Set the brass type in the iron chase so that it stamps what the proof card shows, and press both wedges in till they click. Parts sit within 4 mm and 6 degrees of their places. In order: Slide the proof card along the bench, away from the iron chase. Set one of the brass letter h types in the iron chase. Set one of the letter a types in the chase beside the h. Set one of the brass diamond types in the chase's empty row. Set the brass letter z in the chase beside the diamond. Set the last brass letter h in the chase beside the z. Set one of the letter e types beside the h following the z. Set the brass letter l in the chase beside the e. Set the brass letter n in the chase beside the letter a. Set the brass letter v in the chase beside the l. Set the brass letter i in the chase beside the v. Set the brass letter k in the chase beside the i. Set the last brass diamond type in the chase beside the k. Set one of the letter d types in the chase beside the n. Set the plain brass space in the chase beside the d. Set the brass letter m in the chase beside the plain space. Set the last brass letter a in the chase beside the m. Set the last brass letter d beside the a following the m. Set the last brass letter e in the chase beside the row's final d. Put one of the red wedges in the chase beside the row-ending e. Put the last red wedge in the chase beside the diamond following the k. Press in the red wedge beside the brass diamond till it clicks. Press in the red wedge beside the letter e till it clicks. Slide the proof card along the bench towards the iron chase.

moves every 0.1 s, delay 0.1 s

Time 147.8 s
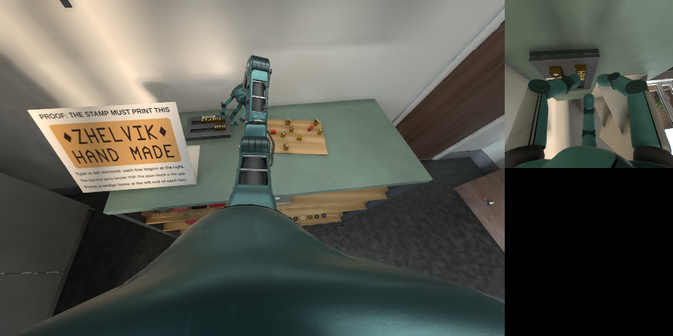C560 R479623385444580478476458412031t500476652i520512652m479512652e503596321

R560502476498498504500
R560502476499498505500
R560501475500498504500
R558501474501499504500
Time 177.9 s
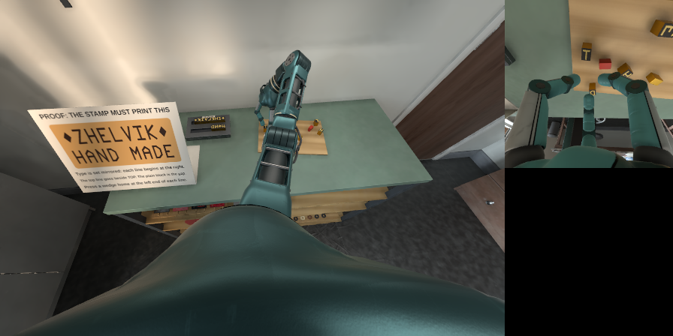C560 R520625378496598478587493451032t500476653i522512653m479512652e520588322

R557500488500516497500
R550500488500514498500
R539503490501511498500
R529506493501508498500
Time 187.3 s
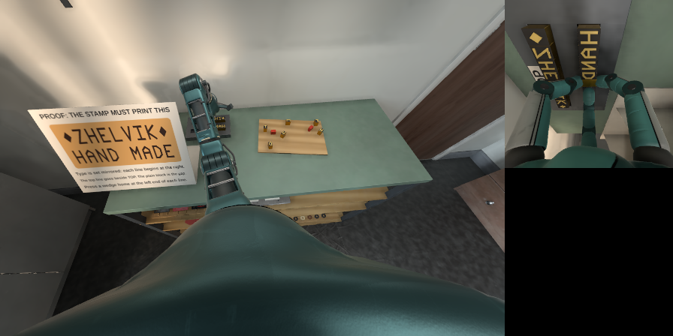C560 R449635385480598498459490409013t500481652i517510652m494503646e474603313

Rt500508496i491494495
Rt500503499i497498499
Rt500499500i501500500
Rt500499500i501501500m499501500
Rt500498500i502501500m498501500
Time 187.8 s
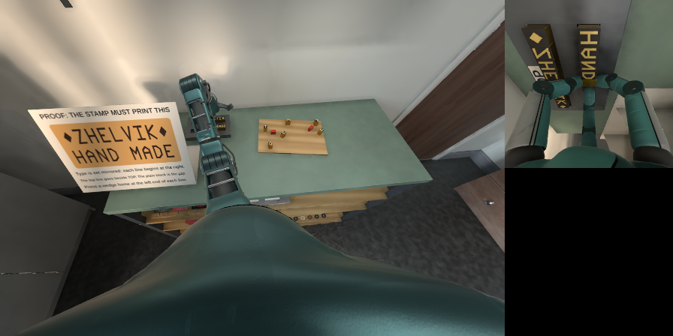C560 R449635385480598498459490409014t500481652i518510652m494503646e474603313

Rt500498500i502501500m497502501
Rt500497500i503502500m497502501
Rt500497500
Rt500497500
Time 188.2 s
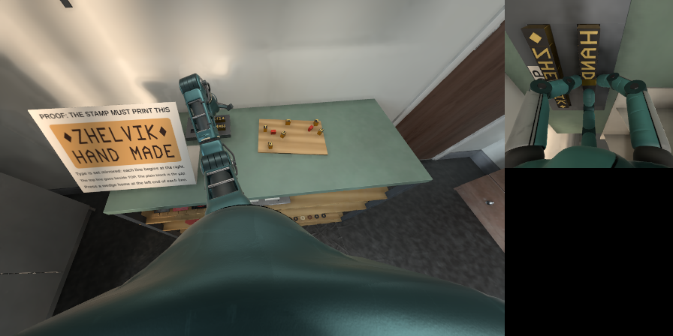C560 R449635385480598498459490409020t500478652i520511652m491505647e473603313

Rt500497500i502501500
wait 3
R499492500t500499501i501501501
R501485500
R509479502500502500500t500500501i499500501m496502502
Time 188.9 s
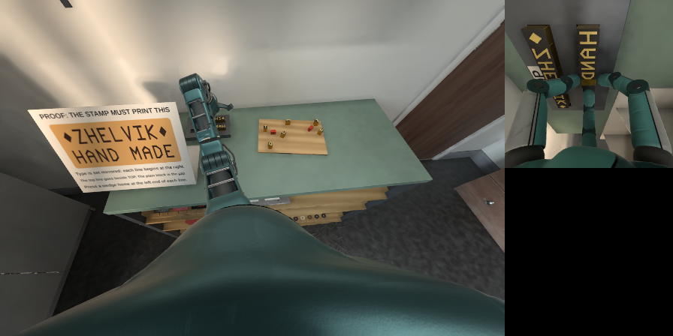C560 R449634385480598498459490409024t500475652i522512652m490505647e473603313

R521480503498504500500t500501500i499499500m492504503
R536484505497506501500m491505504
R549489507497508501500m492504504
R558494506496510501500
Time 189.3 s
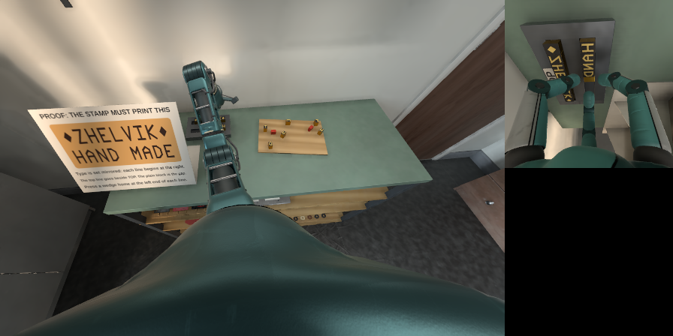C560 R458626386480598497455488412028t500476652i521512653m485509650e477600317

R562496505496511501500m497502501
R564498504496512502500m498501501
R564499503497512502500
R564500502498512502500
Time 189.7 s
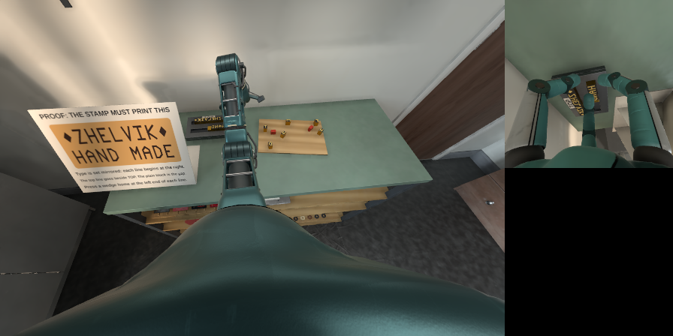C560 R483624388477597495442482421031t500476652i521512652m480512652e491598320

R564501500498512502500
R564501499499512502500
R564501499500512502500
R564501498501512502500
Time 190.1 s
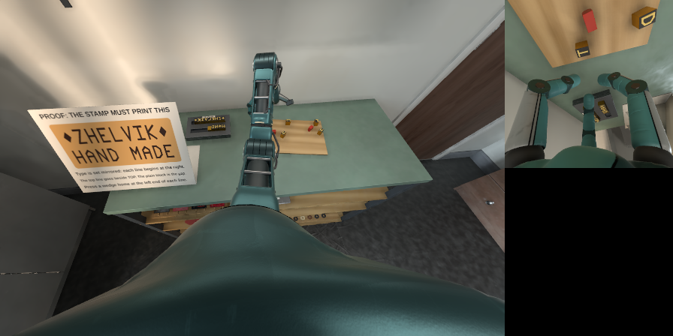C560 R510624388473596497430478433032t500476652i521512652m479512653e506597320

R564501497502512502500
R564501496503512501500
R564501496504513501500
R563501495505513501500
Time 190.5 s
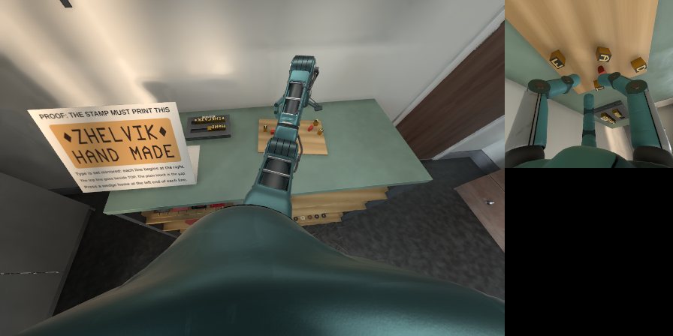C560 R537625387470595505419477445032t500476652i521512652m479512653e521594318

R562500494506512501500
R557499493506511500500
R551500494506510500500
R541502495505509500500
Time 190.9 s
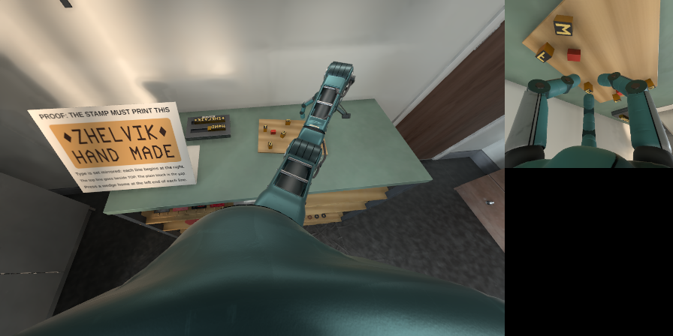C560 R562625385470594517411479459032t500476652i521512652m479512653e535592314

R530505495504506500500
R516510497502503499500
R505512499
R500508500
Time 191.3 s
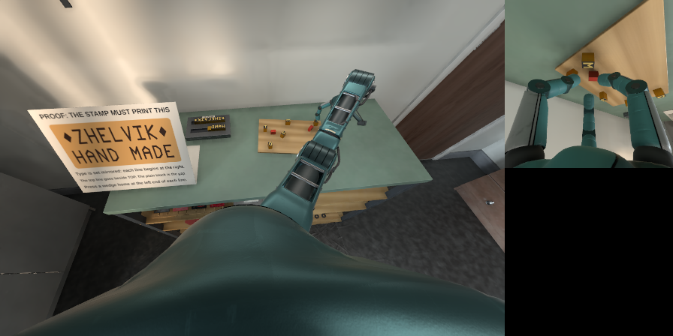C560 R576627383472593525408481466032t500476652i521512652m479512653e541591311

hold
R500500500
hold
R499501500
R499504501
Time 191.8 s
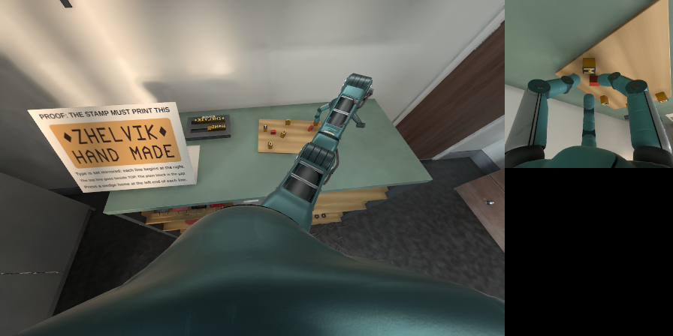C560 R576629383472593525408482466032t500476652i521512652m479512653e541592310

R499508501
R500511500
R500511500
R500509500
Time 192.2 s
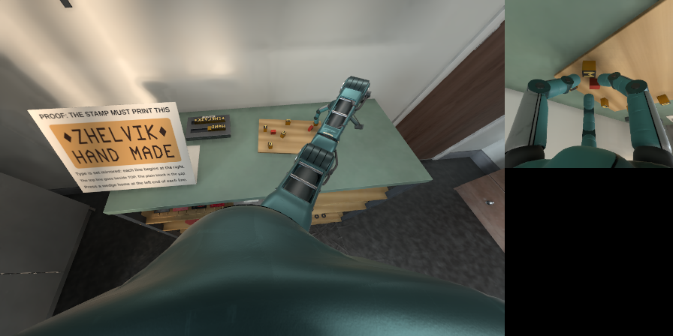C560 R576632383472593525408482466032t500476652i521512652m479512653e540593310

R500507500t500502500i498499500m503498500
R500505500t500504500i496498500m505497500
R500503500t500504500i496498500
Rt500504500i496498500m504498500
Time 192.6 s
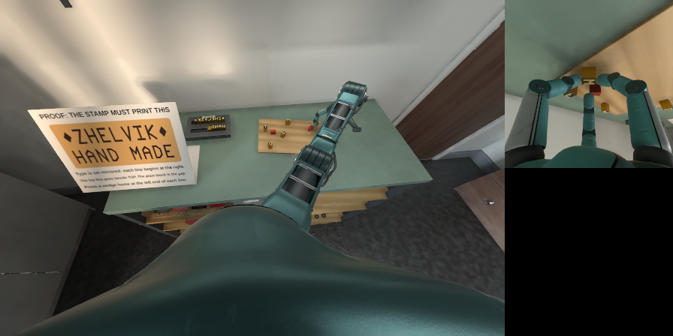C560 R576635383472593525408481466028t500478652i520511652m481511653e540594309

Rt500501499i497498498m503498498
Rt500505498i492495496m508496496
Rt500509495i487493493m512493493
R500500500t500510496
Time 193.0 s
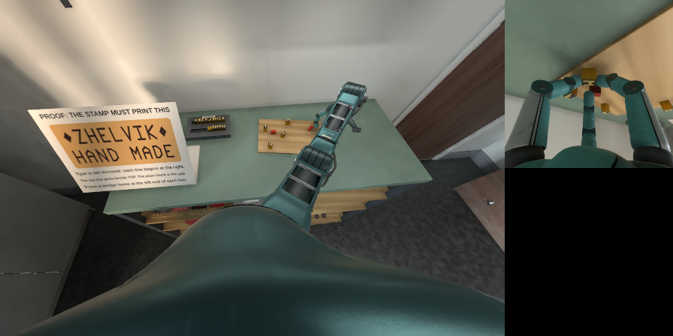C560 R576636383472593525408482466021t500479652i518510652m486508651e540594309

Rt500511496i488493494m507496496
Rt500510496
R500496500m501499500
R500492500
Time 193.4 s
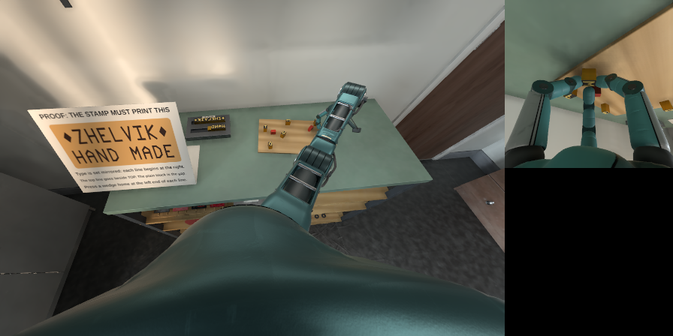C560 R576636383472593525408482466012t500481652i517510652m496502646e540594309

R500484500
R498478500500499501500
R490474503499496501500
R478476506498492501500
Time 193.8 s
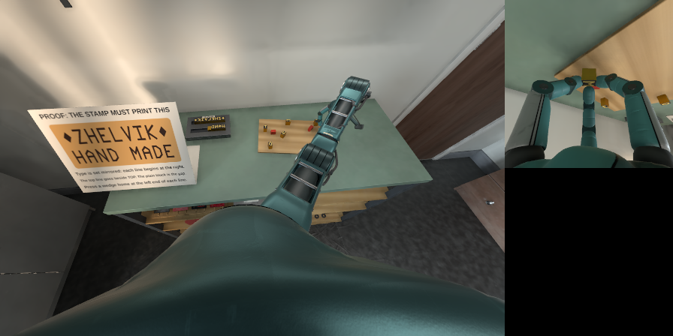C560 R576630383472593525408481466012t500481652i517510652m496502646e541592310

R461482510498486501500
R447490513497481502500
R440495514497478502500
R438497513498477502500
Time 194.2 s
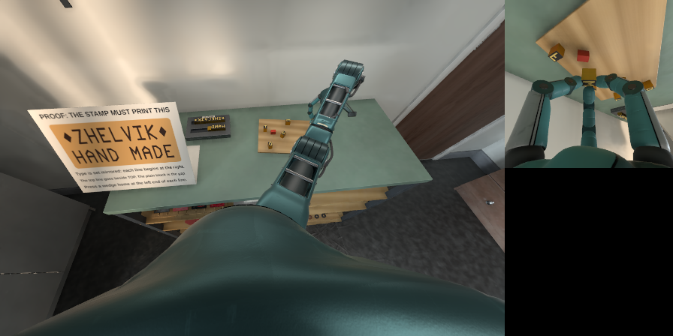C560 R561622387466593516416478450012t500481652i517510652m496502646e535589315

R438498511499477502500
R438499511500477502500
R438500510501477502500
R437501509501477502500
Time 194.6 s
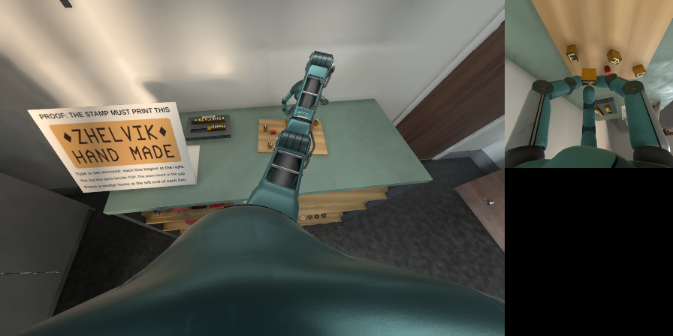C560 R535622392461592502438476425012t500481652i517510652m496502646e525588320

R437504508502478501500
R438507507503479500500
R444512505503481500500i489493495m501499499
R452515503503483500500
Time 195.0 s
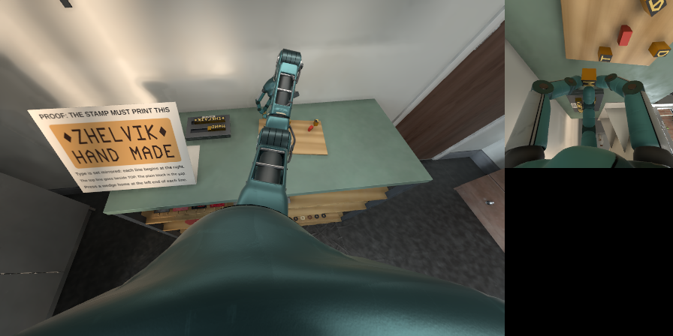C560 R508623395461592492466477409012t500481652i517510652m496502646e512589323

R463517502502487500500
R473518501502491499500
R486516500
R495514499
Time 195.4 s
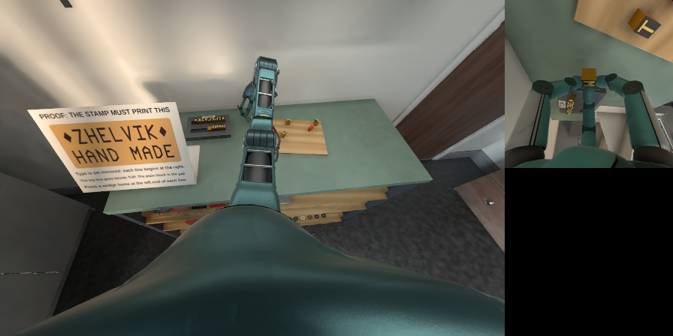C560 R492630396465593487484480403012t500481652i517510652m497502646e504591323

R500508500500500501500
hold
hold
hold
